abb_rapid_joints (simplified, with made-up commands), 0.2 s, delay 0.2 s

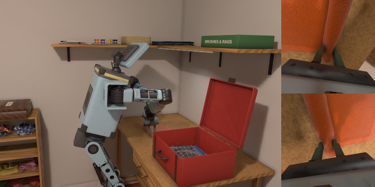R joints 106 2 -121 100 -108 62 17, 381 24 30, 15 -1 -99, 99 -1 15, 33. L joints 104 40 -118 107 88 -65 -24, 384 204 31, -19 0 -98, -98 0 19, 31. Torso joints 467. Base. Camera -250 -1782 767, 27 94 -21, 96 -27 2
T_ROB_R: MoveAbsJ [106.0,1.8,-121.4,100.2,-108.4,62.1,16.8], v10, fine, tool0;
T_ROB_R: g_MoveTo 32.5;
T_ROB_L: MoveAbsJ [103.7,40.3,-118.4,106.8,87.5,-65.2,-24.1], v10, fine, tool0;
T_ROB_L: g_MoveTo 31.1;
Set_torso [467.3];
Set_base [0.0,0.0,0.0];

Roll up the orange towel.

T_ROB_R: MoveAbsJ [103.2,3.7,-117.2,91.3,-92.6,62.9,-0.7], v200, fine, tool0;
T_ROB_R: g_MoveTo 31.5;
T_ROB_L: g_MoveTo 31.0;
Set_base [0.1,0.0,0.0];
